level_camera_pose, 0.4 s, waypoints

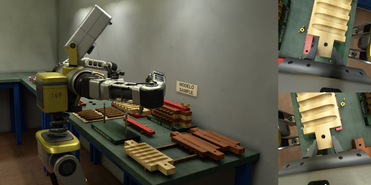R 41 367 1368, -24 88 41, 85 -1 52, 44. L -114 366 1621, 26 87 -42, -86 0 -52, 44. Base. Camera 1400, 1 19 98, 100 -3 0
R510592592476588541585499552044 L472592655526587458414500448044 B500500500

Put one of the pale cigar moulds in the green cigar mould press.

R504588601475588541585499553030 L465588665525588459415500448030
